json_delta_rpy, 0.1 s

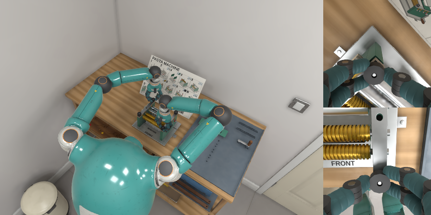R 364 -121 145, 0 0 -100, -26 -96 0, 14, tips 0 -15 145, 12 15 146, -12 17 146. L 557 -3 145, 0 0 -100, 43 -90 0, 14, tips 0 14 145, 12 -17 146, -12 -16 146. Base. Camera -371 -264 1249, 62 13 -78, 29 -96 6

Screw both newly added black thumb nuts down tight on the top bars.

{"right": {"position": {"x": 0.5, "y": -0.6, "z": 0.4}, "rotation": {"roll": 0.2, "pitch": 0.0, "yaw": -11.5}, "grip": 0.00, "thumb": {"thumb_x": 0.0, "thumb_y": 1.0, "thumb_z": -1.0}, "index": {"index_x": 0.0, "index_y": -1.0, "index_z": -0.5}, "middle": {"middle_x": 0.0, "middle_y": -1.0, "middle_z": -0.5}}, "left": {"position": {"x": -0.7, "y": -0.3, "z": 0.0}, "rotation": {"roll": 0.0, "pitch": 0.0, "yaw": -12.0}, "grip": 0.00}}
